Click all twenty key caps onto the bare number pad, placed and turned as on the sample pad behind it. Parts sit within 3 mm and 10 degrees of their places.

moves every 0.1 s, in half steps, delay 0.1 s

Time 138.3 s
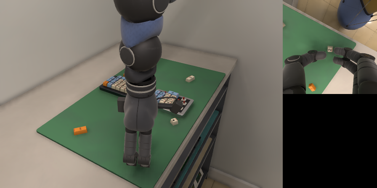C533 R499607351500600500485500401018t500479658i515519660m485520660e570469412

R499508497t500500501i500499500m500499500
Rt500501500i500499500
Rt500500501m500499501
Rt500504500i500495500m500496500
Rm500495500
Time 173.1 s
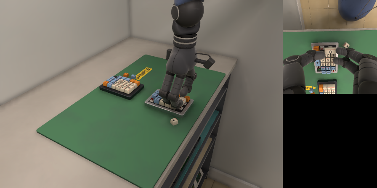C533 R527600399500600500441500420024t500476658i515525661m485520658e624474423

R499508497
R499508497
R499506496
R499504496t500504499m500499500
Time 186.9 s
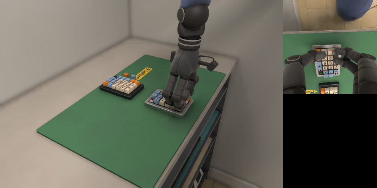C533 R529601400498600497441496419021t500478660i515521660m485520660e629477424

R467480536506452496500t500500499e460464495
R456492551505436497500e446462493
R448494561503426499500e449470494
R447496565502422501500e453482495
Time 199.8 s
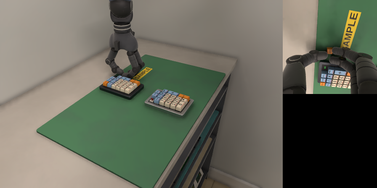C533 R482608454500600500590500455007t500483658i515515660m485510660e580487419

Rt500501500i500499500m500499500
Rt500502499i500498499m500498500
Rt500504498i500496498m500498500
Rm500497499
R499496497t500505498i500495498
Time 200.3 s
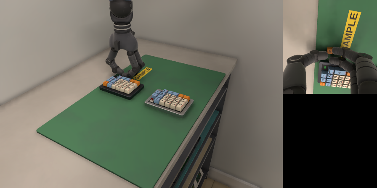C533 R482608454500600500590500455005t500484659i515515660m485508659e580487419

R499488497m500498499
R499474497
R501452496t500505498i500493497
R501438496
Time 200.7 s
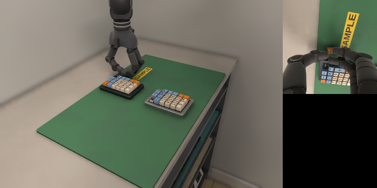C533 R482602454500600500590500455004t500485659i515515661m485506658e581483419

R499458497
R499484497
hold
R499498497
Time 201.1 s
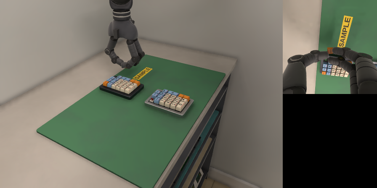C533 R482597453500600500590500455003t500485659i515516661m485506658e581481419

R499496496500504500500
R507496485500524500500e504500501
R515498473500548500500e512488502
R518498464500568500500e523496506
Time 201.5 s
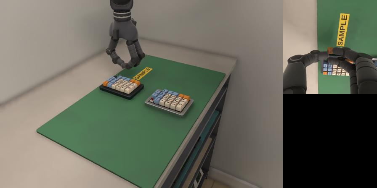C533 R483597452500600500583500444003t500485659i515516661m485506658e582480419

R521496461500580500500
R525498458501586498500
R525498458499586497500
R523498457498586499500
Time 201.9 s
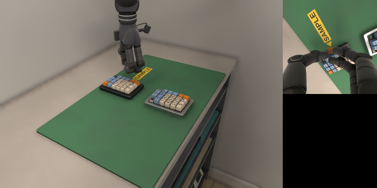C533 R488597443500600501536501407003t500485659i515516661m485506658e590481421

R522496459500586500500e528528509
R523498457500584500500e523526508
R523496457498586499500e527522507
R523498457498586499500
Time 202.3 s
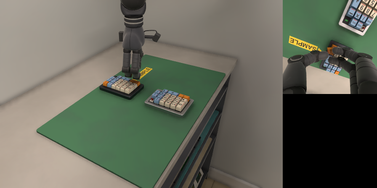C533 R493597434499600501470501405003t500485659i515516661m485506658e597487423

R524498459498584499500
R521498461498584499500e516506503
R521498461499580497500e515484501
R519496460500578500500e518498502
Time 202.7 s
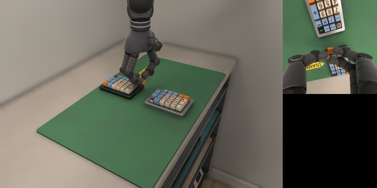C533 R498597426500600500419500442003t500485659i515515661m485506658e603490424

R519498460498580499500e520502502
R521496463498580499500e515488501
R521498461498578499500e516496501
R521496461500578500500e518502502
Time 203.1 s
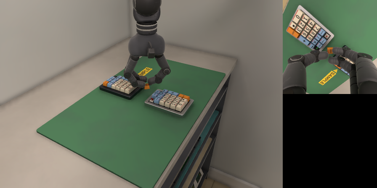C533 R504597417500600500400500506003t500485659i515516661m485506658e608487425

R521502463500574500500e507482498
R518506466498566499500e498450493
R511506472498552499500e494450492
R508504482498532499500e497472495
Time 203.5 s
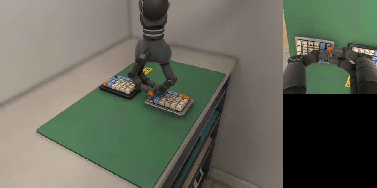C533 R508599411500600500413500550003t500485659i515515661m485506658e609481424

R505500491500516500500e503490499
Re500502500
hold
hold
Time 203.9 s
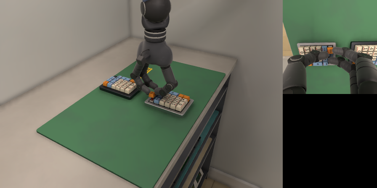C533 R508599409500600500419500559003t500485659i515516661m485506658e609477423

R499498497
R499504497
R499508496500502500500
R501510496
R501508498500500500500i500492496m500499500
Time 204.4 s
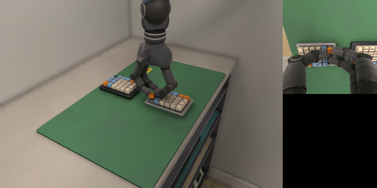C533 R508601409500600500420500560003t500485659i515516661m485506658e608478423

R499506497
R499502497t500504498i500494497
Rt500501499i500498499
Rt500499500i500501500m500502500
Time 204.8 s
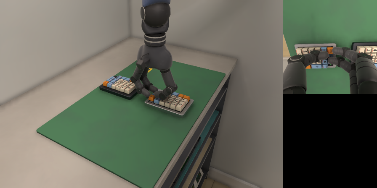C533 R508603409500600500420500560003t500485659i515515661m485505658e608479424

Rt500498500i500502500m500503500
Rt500496500i500504500m500505500
Rt500495500i500505500m500510501
Ri500502500m500510502
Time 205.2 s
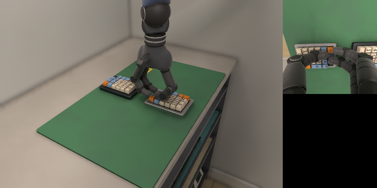C533 R508603409500600500420500560007t500483659i515517661m485508658e608479424

Ri500500499
Rm500504501
Rt500500499
Rt500499500i500501500m500503501
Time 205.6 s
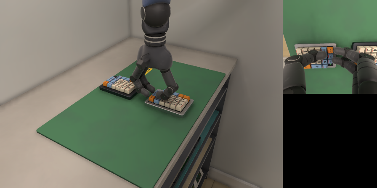C533 R508603409500600500420500560017t500479659i515519660m485517660e608479424

R499490497m500503500
R499484496
R499488496t500499500
hold
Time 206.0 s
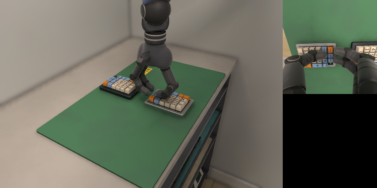C533 R508601409500600500420500560019t500479659i515520660m485520660e609478424

hold
hold
R482498504504500506500
R466500508509500511500
R475506505e496506501
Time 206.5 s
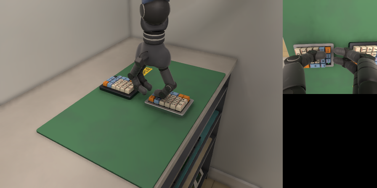C533 R506601410497600502420496560020t500478659i515520660m485521660e608478424

R490512499503500503500
R499514497
R501514496
R499514497
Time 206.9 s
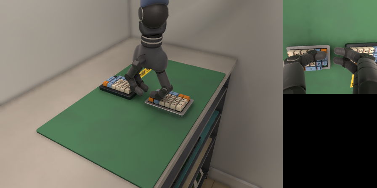C533 R504603410495600504420493559019t500479657i515520660m485521660e607479424

Rt500498503
Rt500498504
hold
R499506497t500493505i500505500m500505500
R499482496499500497500t500483505i500514499m500513500
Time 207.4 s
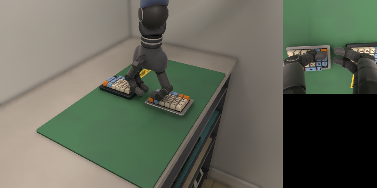C533 R504603410495600504420494559019t500479656i515520660m485521660e607480424

R503450492496500494500t500477506i500515501m500514502
R508418484496500494500t500484502e505450491
R516400471496500494500t500497499m500505501e508440488
R522394459t500504498e521440488
